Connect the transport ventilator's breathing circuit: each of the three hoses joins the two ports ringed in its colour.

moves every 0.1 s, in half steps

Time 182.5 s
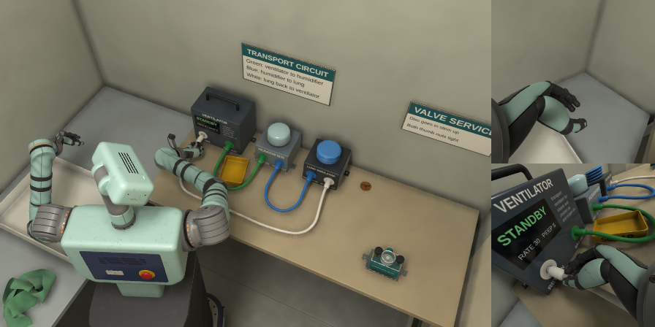C553 R438878563505543590594527482005t512531606i520547604m506551607e465842479 L334829530563566541565483426023t513479604i520443606m505443605e309857452

Rt501513496m499490496
Rt502515495i499500500
Rt502516495i500499500m499489496
Rt502518494i500498500m499488495
R507498509t502519493i500497499m499487495
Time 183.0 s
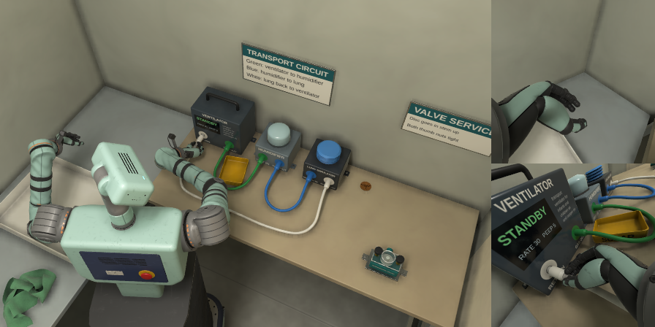C553 R438878563505543590594527482005t512531606i520546604m506551607e465842479 L334829530563566541565483426023t513479604i520443606m505443605e309857452

R511498516
R513498521
R512500523
R512498523
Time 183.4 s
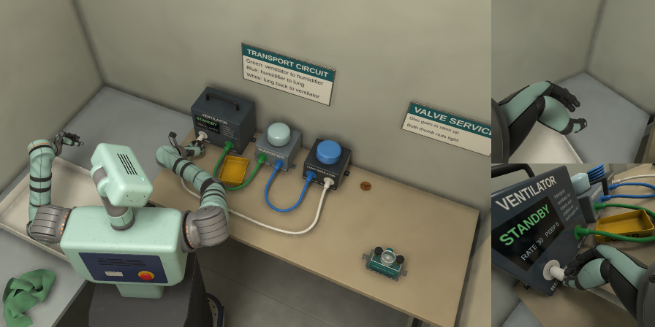C553 R438878566505543590594527482003t511531606i519543603m505550607e463842479 L334829529563566541565483426023t513479604i520443606m505443605e309857452

R514498524t503520493i500501501
R515500525
R517504526
R520504526
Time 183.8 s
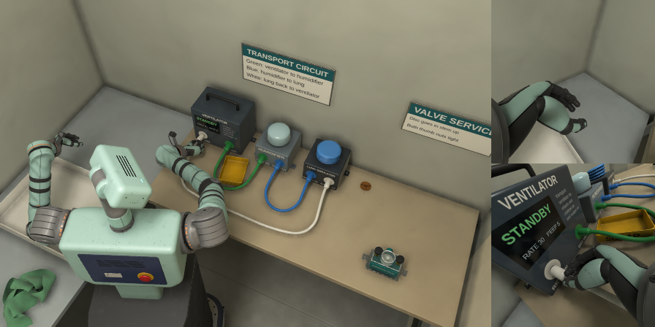C553 R438878566505544590594528482003t511531606i519542602m505550607e462841480 L334829529563565541565483426023t513479604i520443606m505443605e309857452

R521502524
R519500523
R517498519e499488509
R514496513
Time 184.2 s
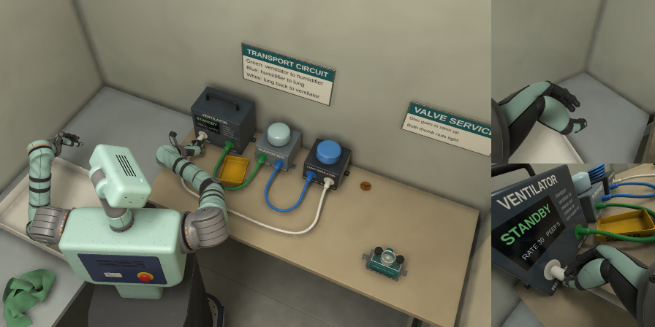C553 R438878566504544590594528482003t511531606i519542602m505550607e463841480 L334829529564565541565483426023t513479604i520443606m505443605e309857453

R504498500
R501498494
R501496491
hold
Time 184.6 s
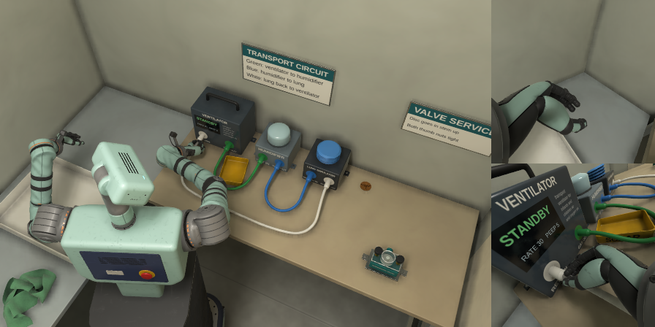C553 R439878566505543590594527482003t512531606i519543603m505550607e464841480 L334829530563566541565483426023t513479604i520443606m505443605e309857452

hold
Rt502515495i500503501m499490496
Rt502512497i500505502m500491497
hold
Rt502507498i501507502m500495497
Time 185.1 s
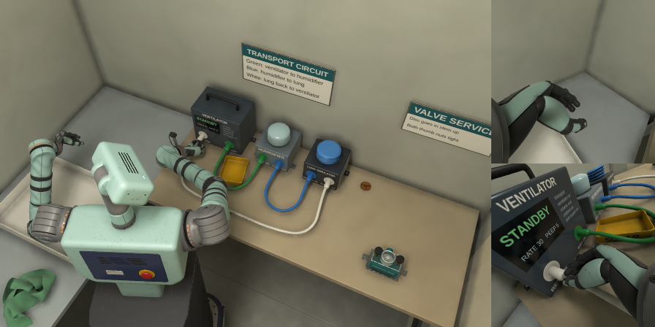C553 R439878566505543590595527482004t512531606i519543603m506551607e464841480 L334829530563566541565483426023t513479604i520443606m505443605e309857452

R503498495t501498499i501511502m500501498
Rt501491499i501513502m500505498
Rt500490499i501514502m500505498
Ri501514502
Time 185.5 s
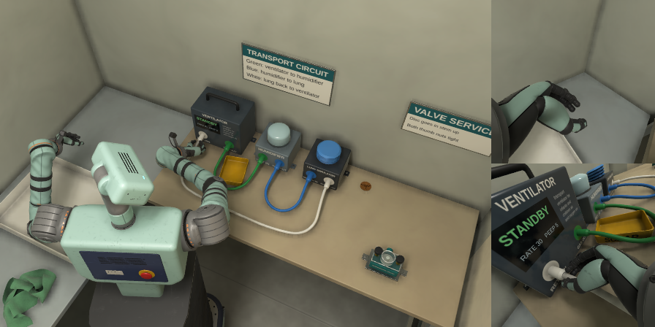C553 R439878565505543590594527482016t513526605i520554605m506555606e465841480 L334829530563566541565483426023t513479604i520443606m505443605e309857452

Ri500504500
R501496498
Ri500498500
hold
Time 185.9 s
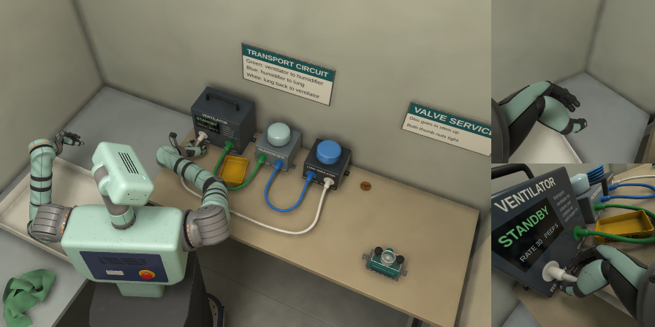C553 R439878565505543590595527482024t512522605i520558605m505558605e464841480 L334829530563566541565483426023t513479604i520443606m505443605e309857452

hold
hold
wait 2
R504494498
R512482491
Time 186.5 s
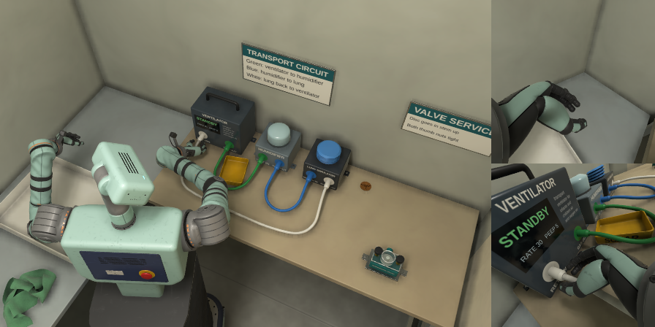C553 R439877565505543590595527482024t512521605i520557605m505558605e465841480 L334829530563566541565483426023t513479604i520443606m505443605e309857452

R521466480
R525446466500494500500
R523430453500486500500t500497500i500503500m500502500e584482503
R505424445500478500500t500492500i500508500m500508500e581472504
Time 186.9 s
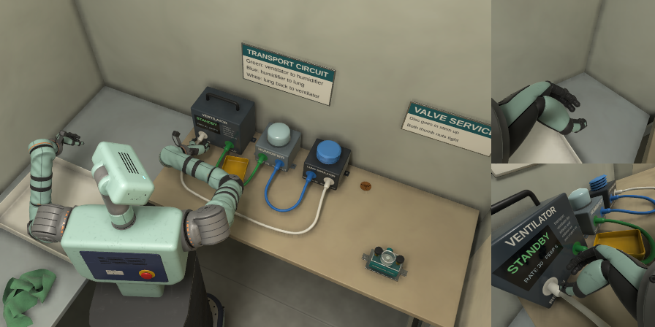C553 R443865557498543590596527489026t512520605i520559605m506558605e479839480 L334829530563566541565483426023t513479604i520443606m505443605e309857452

R482422440500470500500t500487500i500513500m500513500e562470504
R468424440500468500500e548470505
R462430443500470500500e533468508
R466442452500478500500e515466514
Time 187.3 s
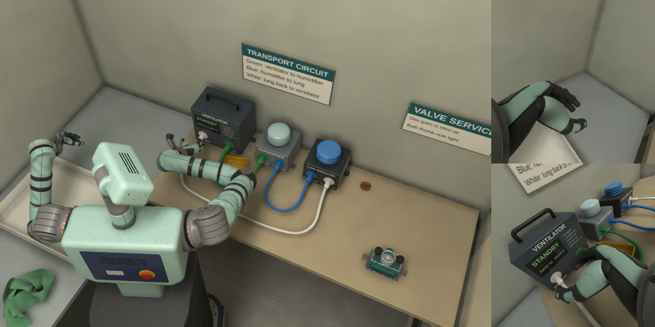C553 R436850544477543587596527511049t512509605i520570605m506570605e490832481 L334829530563566541565483426023t513479604i520443606m505443605e309857452

R473454463500488500500
R484472479500494500500
R495488493
hold
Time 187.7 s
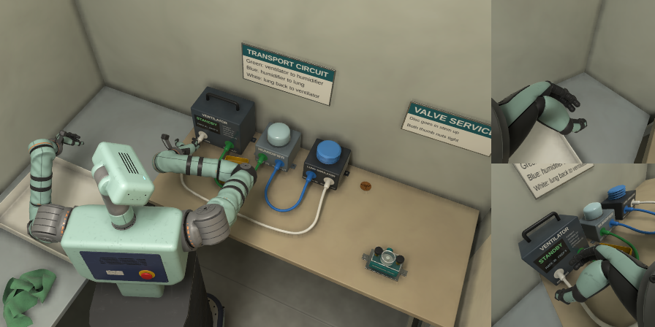C553 R433845541474543586595527515050t512508605i520570605m506571605e491828484 L334829530563566541565483426023t513479604i520443606m505443605e309857452

hold
hold
hold
hold
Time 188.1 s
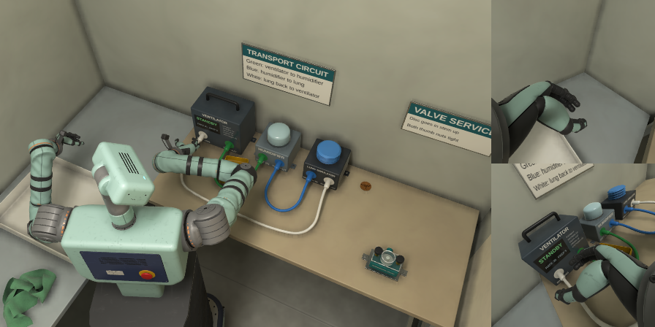C553 R433845541474543586595527515050t512508605i520570605m506571605e491828484 L334829530563566541565483426023t513479604i520443606m505443605e309857452

hold
hold
hold
hold
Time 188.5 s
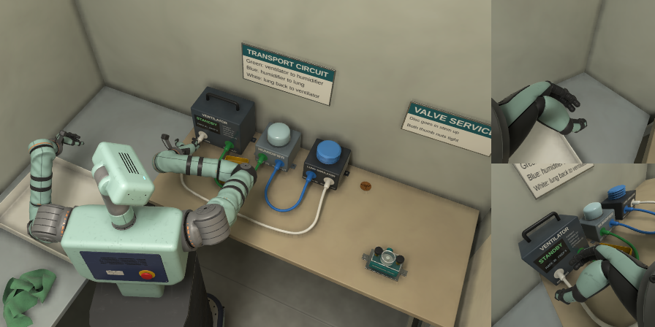C553 R433845541474543586595527515050t512508605i520570605m506571605e491828484 L334829530563566541565483426023t513479604i520443606m505443605e309857452

done
